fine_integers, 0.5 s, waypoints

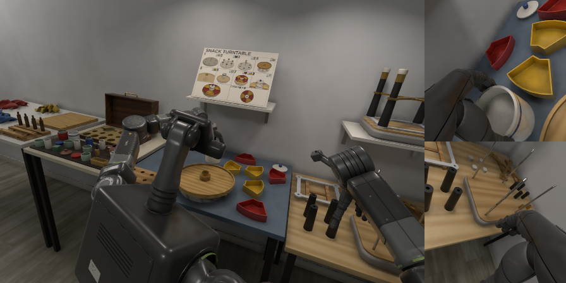R 519 -328 195, 0 0 -100, 92 -39 0, 96, tips 15 -12 123, 21 106 124, 4 106 125, -13 107 122, -28 104 102. L 710 345 117, 0 0 -100, -99 15 0, 75, tips 15 0 125, 24 -90 125, 6 -91 125, -9 -40 59, -21 -40 54. Base. Camera -129 -358 594, 71 61 -37, 67 -74 8
51928,-32815,19483,26192,17301,46,9600,1499,-1203,12307,2110,10565,12424,397,10633,12532,-1253,10669,12163,-2813,10436,10222,70984,34499,11708,-20427,23808,40,7536,1489,-15,12457,2421,-9014,12534,578,-9089,12519,-943,-4009,5924,-2110,-4003,5360,0,0,0

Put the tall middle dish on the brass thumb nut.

51929,-32823,19456,26198,17304,50,9600,1492,-1200,12307,2113,10562,12425,393,10631,12533,-1256,10666,12164,-2816,10434,10224,60171,27943,16318,-20437,23827,74,6081,1611,-2326,12432,2306,-7710,12532,582,-8080,12422,-995,-4066,5715,-2113,-4111,5129,1,9,-2
